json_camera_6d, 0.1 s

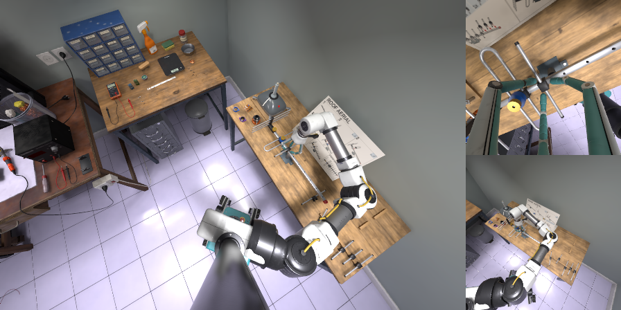R 345 -40 1021, -3 35 94, -50 81 -31, 35, tips 0 -24 199, 20 12 199, -21 12 199. Base. Camera 1035, -1 -36 -93
{"arm": {"position": [0.345, -0.040, 1.021], "rotation": [0.865, 0.478, -0.152, -0.501, 0.808, -0.312], "gripper": 0.035, "thumb": [0.000, -0.024, 0.199], "index": [0.020, 0.012, 0.199], "middle": [-0.021, 0.012, 0.199]}, "base": [0.000, 0.000, 0.000]}

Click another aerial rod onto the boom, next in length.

{"arm": {"position": [0.348, -0.041, 0.998], "rotation": [0.865, 0.478, -0.152, -0.500, 0.808, -0.311], "gripper": 0.035, "thumb": [0.000, -0.024, 0.199], "index": [0.021, 0.012, 0.199], "middle": [-0.021, 0.012, 0.199]}, "base": [0.000, 0.000, 0.000]}
